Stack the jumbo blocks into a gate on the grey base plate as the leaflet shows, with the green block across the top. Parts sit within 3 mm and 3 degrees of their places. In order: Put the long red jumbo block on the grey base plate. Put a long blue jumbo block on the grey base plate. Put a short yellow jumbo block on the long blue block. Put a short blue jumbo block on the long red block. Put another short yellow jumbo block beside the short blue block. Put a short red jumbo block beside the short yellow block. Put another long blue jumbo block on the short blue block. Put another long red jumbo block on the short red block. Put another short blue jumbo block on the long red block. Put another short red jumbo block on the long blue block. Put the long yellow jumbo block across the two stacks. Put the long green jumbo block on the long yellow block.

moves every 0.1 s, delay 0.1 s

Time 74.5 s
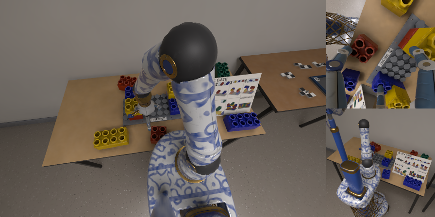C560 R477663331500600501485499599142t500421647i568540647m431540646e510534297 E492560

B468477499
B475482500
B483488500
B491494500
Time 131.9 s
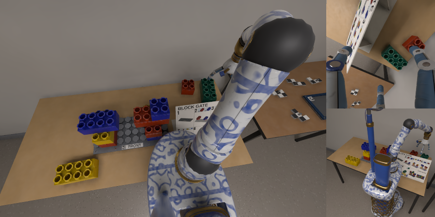C560 R582631370500600501485499599142t500421647i569540647m432539647e550535301 E492560

R480515538500504500500
R476520543500505500500
R475524543501505500500
R476531540501504500500
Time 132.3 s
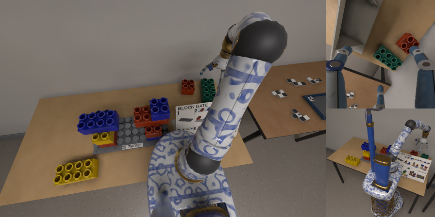C560 R573637385500600500491500600142t500421647i569540647m432539647e550541312 E492560

R478536536501504500500
R479540534501504500500
R479541533501504500500
R478541533501504500500
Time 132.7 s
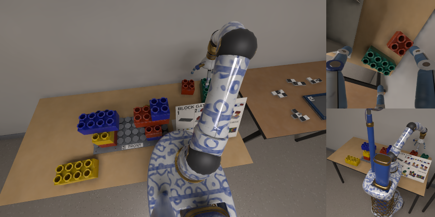C560 R564652400499600500497500600142t500421647i569540647m432539647e548552327 E492560

R478541533501504500500
R478541532501504500500
R479540530501503500500
R482537525501503500500
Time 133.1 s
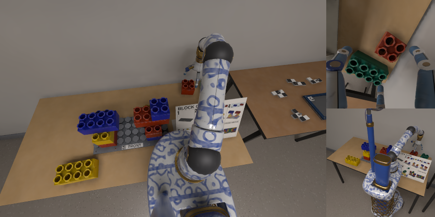C560 R554671415499600499503501600142t500421647i569540647m432539647e544573343 E492560

R487532519
R493523512502501500500
R496515506
R498507503
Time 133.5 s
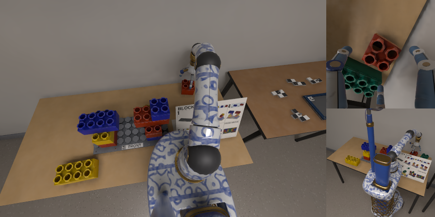C560 R550682420499600500506500600142t500421647i569540647m432539647e542584347 E492560

hold
hold
hold
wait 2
R501509500t500505500i496498500m504498500
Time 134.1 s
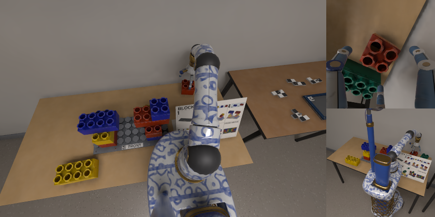C560 R549683421499600501505499600142t500421647i569540647m432539647e542584347 E492560

R501518500
R500527500
R500530499500501500500t500502499i497498499m503499499
R500529500t500502499i497498499m503498499
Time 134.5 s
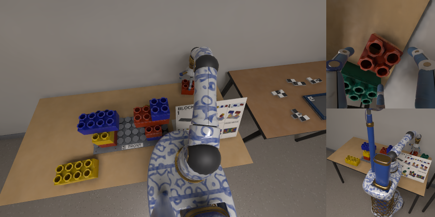C560 R550689421499600500505500600133t500426647i565538647m436537647e542589349 E492560

R500525500t500502500i496498500m503498500
R500518500t500503500i495497500m504498500
R500512500t500503500i495497500m505497500
R500505500t500503500
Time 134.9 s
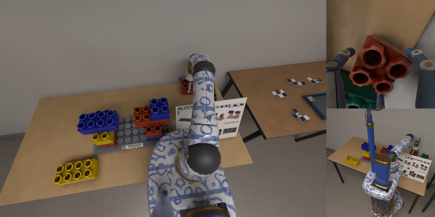C560 R550700421499600500506500600126t500428647i561535647m439535647e542596350 E492560

Rt500503500i495497500m504498500
Rt500503500i499500500m501500500
Rt500503500
Rt500504500
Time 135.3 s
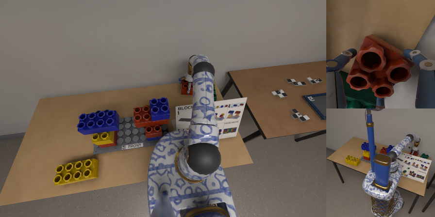C560 R550701421499600501506500600117t500432647i557533646m442533646e542597351 E492560

Rt500504500
Rt500504500
Rt500503500
hold
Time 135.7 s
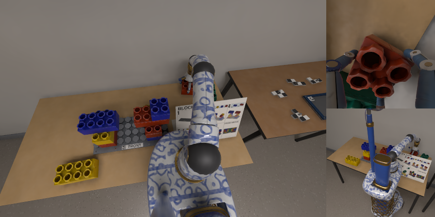C560 R550701421499600501506500600114t500438647i558533646m442533646e542597351 E492560

Rt500502500
hold
Rt500501500i494497501m505497501
Rt500506500i487492501m513492501
Rt500512501i480488501m520488501
Rt500513501i480489501m520489501
Rm519491501
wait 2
R498493499i481491500m519491500
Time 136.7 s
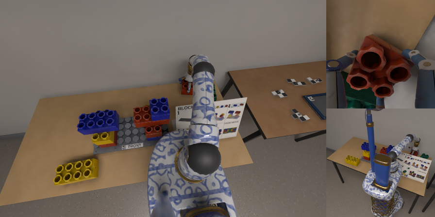C560 R550701421499600500506500600110t500439647i556531647m444531647e542597351 E492560

R495484497
R484473492500499500500
R472467487
R461467482500498500500
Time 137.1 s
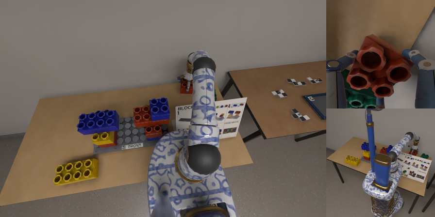C560 R545694419499600501505499600110t500439647i556531647m444531647e541590349 E492560

R455471479
R453474477499498500500
R453475477
R453475476499498500500
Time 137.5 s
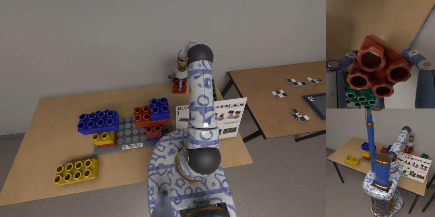C560 R524681409500600501503499600110t500439647i556531647m444531647e529570342 E492560

R453475476499498500500
R453475476499498500500
R454475476
R454475475499498500500
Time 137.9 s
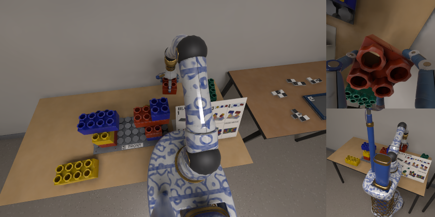C560 R505670398500600501500499600110t500439647i556531647m444531647e519560333 E492560

R454475475
R454475475499498500500
R455475474
R455475473499498500500
